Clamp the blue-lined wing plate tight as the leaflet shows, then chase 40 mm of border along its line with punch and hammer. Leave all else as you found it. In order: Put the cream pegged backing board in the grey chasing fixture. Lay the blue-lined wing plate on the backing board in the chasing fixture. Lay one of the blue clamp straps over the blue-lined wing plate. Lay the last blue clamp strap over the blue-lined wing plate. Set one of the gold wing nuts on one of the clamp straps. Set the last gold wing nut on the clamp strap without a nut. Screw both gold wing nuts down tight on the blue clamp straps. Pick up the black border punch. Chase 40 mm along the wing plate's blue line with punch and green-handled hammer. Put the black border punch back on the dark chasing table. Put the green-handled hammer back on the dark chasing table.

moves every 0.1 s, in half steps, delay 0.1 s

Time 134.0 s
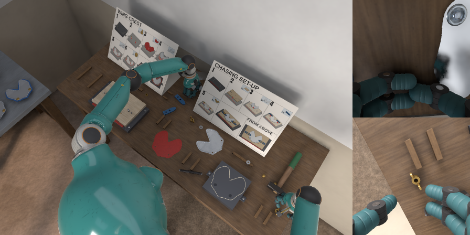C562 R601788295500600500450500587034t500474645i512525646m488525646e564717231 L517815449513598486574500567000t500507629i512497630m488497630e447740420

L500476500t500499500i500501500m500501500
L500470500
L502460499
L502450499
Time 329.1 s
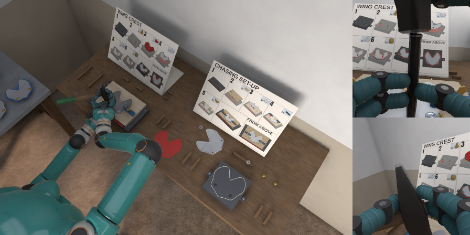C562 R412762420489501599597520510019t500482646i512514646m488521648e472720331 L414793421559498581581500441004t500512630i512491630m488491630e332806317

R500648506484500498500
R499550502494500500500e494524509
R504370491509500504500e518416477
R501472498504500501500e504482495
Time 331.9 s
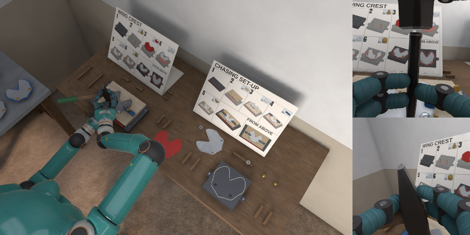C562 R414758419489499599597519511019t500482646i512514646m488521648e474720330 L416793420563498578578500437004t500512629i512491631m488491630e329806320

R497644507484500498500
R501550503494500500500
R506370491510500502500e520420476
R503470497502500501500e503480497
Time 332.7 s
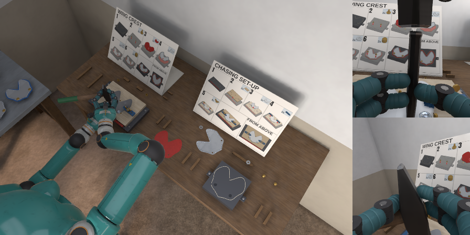C562 R414758419489499599597519511019t500482646i512514646m488521648e474720330 L416793420563498578578500437004t500512629i512491631m488491630e329805320

R498644506484500498500
R499548502494500500500e495522507
R504346491512500503500e521406469
R504330491518500503500e521410468 L499502502
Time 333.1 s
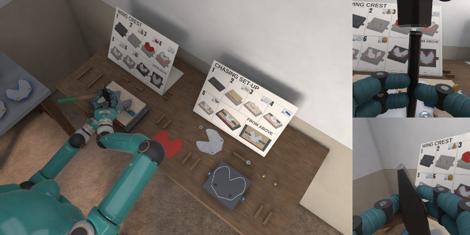C562 R414757419489500599598519511019t500482646i512514646m488521648e474720330 L416793420563498578578500437004t500512629i512491630m488491630e329806320

R500426494e506462485 L498492499
Re500498500
hold
R500498500502500501500 L500506500
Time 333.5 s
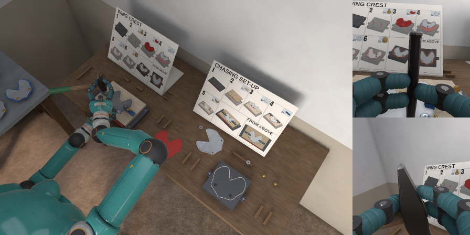C562 R414740419489493599597519512019t500482646i512514646m488521648e477708326 L416793420563499578578500437004t500512629i512491630m488491630e329806321

L499514497
L499516497
hold
hold
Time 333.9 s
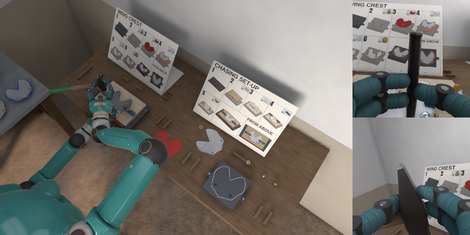C562 R414740418489492599597519512019t500482646i512514646m488521648e477708326 L416793420563498578578500437004t500512629i512491630m488491630e329806320

hold
R500502500499500502500 L500512500
R500524500497500503500 L500514500
R500642506485500500500
R500724511475500497500e473618536
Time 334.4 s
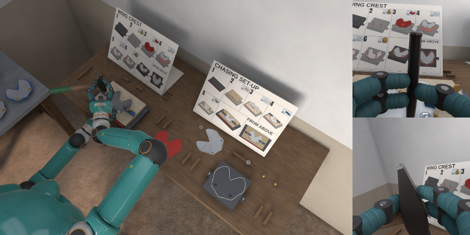C562 R414742418489493599597520512019t500482646i512514646m488521648e477710326 L416793420563498578578500437004t500512629i512491630m488491630e329805320

R501550503494498500500e494522509
R503372488509498504500e521420474
R501472498504500501500e504486495
R500646506484500498500e478578523
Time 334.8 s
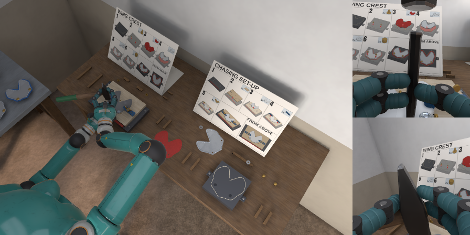C562 R414752419489497599597521512019t500482646i512514646m488521648e476715328 L416793420563498578578500437004t500512629i512491631m488491630e329806320

R501548503494500500500
R504372491510500502500
R501470498504500501500 Li500515490m500514491
R498646506484500498500e476574523
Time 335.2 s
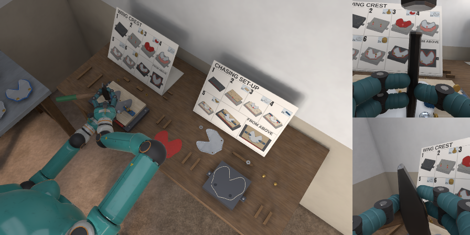C562 R414752419489497599597521511019t500482646i512514646m488521648e476715328 L416793420563498578578500437004t500512629i512491631m488491630e329806320

R501548503494500500500e493520508
R504370491510500502500e521420474
R501472498504500501500e504484495
R498648506484500498500e478578523
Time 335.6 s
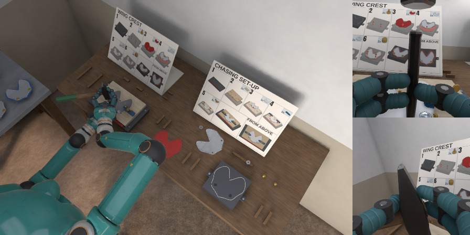C562 R414752419489496599597521511019t500482646i512514646m488521648e476714328 L416793420563498578578500437004t500512629i512491631m488491630e329806320

R501548503494500500500e497524507
R504348489512500503500e525410469
R502330490518500503500
R498424495
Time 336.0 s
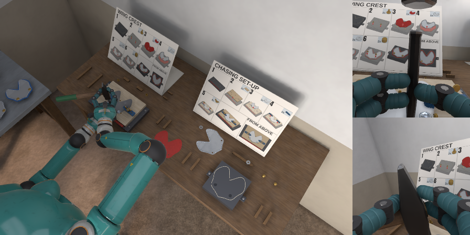C562 R414750419489496599597521511019t500482646i512514646m488521648e476714328 L416793420563498578578500437004t500512629i512491631m488491630e329806320

R500498500
hold
R501496503 L499510502499502502500
R500490500 L497494503500520500500
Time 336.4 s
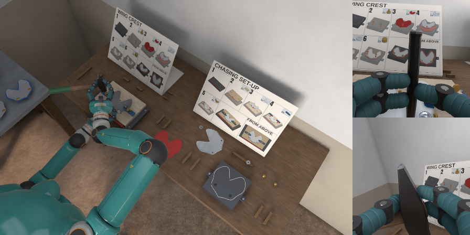C562 R414741418489493599597521512019t500482646i512514646m488521648e477708326 L416793420563498578578500437004t500512629i512491631m488491630e329806320

R499486502 L494480504500540500500
R499484504 L493472506500550500500
R499484502 L491482505499552502500
R503484499 L489488506499552502500
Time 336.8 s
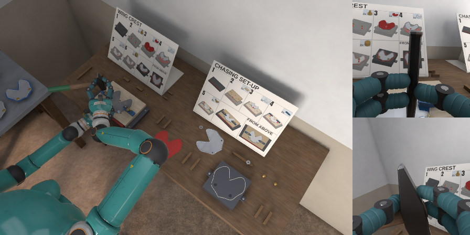C562 R414738418489493599597521512019t500482646i512514646m488521648e477707325 L416790420580498560560500420004t500512629i512491630m488491630e309797341

R501486498 L486488509497552501500
R500486500 L481490514497552501500
R500486500 L478490517499554502500
R501488498 L480490513499548504500
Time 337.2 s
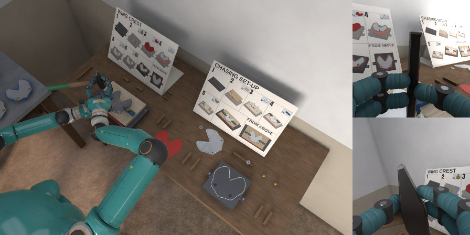C562 R414734418489493599597521512019t500482646i512514646m488521648e477705324 L414788421597499526526500403004t500512629i512491630m488491630e298767367

R501494498 L489492506499526504500
hold
hold
hold
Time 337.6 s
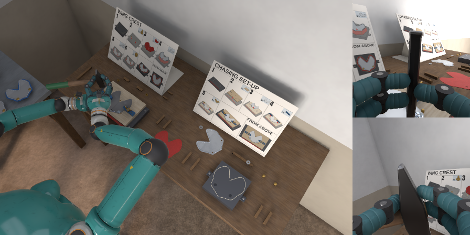C562 R414733418489493599597521512019t500482646i512514646m488521648e477704324 L411786423600501505505500400004t500512629i512491630m488491630e303755373

R500456500 L500458500
R508422501499502504500 L506418500497498501500
R550454498490514513500 L535418510485482505500
R596524497478526523500 L568454514471464512500
